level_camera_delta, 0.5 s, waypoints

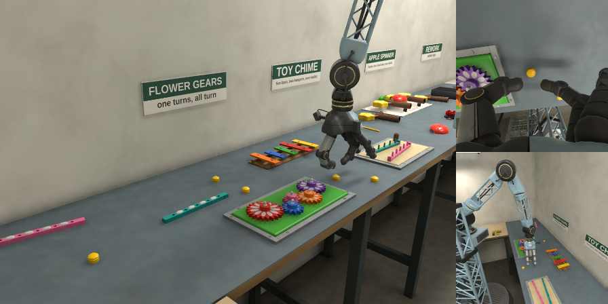R 334 428 1088, 3 100 2, 84 -3 55, 31, tips 0 -28 158, 30 124 157, 0 26 160, -30 124 157. Base. Camera 478, 0 33 94, 100 0 0

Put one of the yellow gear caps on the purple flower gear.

R502542499500503500501t500502500i500500500m500498500r500500500 B500500500
